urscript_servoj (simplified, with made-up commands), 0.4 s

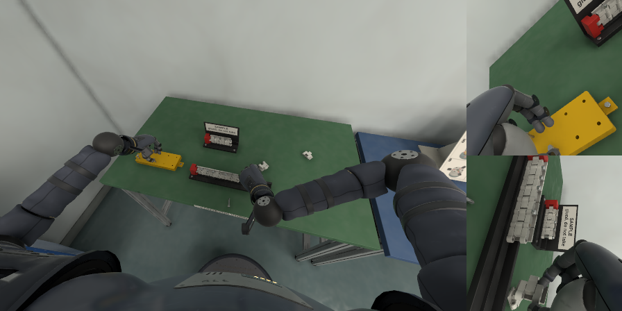R joints 69 24 -118 122 -6 -87 50, 446 -42 89, 63 -38 -68, 56 82 6, 12, tips 16 27 124, 16 63 125, 7 44 67, -10 42 59, -22 40 54. L joints 3 55 -10 107 43 -59 15, 504 381 80, 3 4 -100, -99 12 -2, 27, tips 15 -26 124, 24 -67 125, 7 -68 126, -10 -40 66, -21 -39 59. Torso joints 769. Base. Head 7 54. Camera 123 9 651, 59 7 -81, 12 -99 0
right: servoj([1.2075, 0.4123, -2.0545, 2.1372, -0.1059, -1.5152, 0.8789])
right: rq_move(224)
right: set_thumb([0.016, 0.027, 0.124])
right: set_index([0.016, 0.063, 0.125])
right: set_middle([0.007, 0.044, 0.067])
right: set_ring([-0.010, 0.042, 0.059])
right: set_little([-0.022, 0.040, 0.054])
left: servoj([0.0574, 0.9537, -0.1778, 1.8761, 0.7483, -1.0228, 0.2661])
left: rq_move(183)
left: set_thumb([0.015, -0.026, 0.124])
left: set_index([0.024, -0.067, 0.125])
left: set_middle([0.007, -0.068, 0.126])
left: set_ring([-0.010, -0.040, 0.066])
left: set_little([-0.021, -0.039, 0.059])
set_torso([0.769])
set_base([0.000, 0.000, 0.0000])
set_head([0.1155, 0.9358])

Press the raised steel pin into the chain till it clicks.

right: servoj([1.1983, 0.4506, -2.2410, 2.1346, -0.5005, -1.3207, 0.7632])
right: rq_move(255)
right: set_thumb([0.016, 0.033, 0.123])
right: set_index([0.016, 0.058, 0.124])
right: set_little([-0.021, 0.040, 0.053])
left: servoj([0.0447, 0.9621, -0.1722, 1.8036, 0.7840, -0.9585, 0.2061])
left: rq_move(184)
left: set_index([0.023, -0.068, 0.125])
left: set_ring([-0.010, -0.040, 0.065])
set_base([0.000, 0.000, -0.0001])
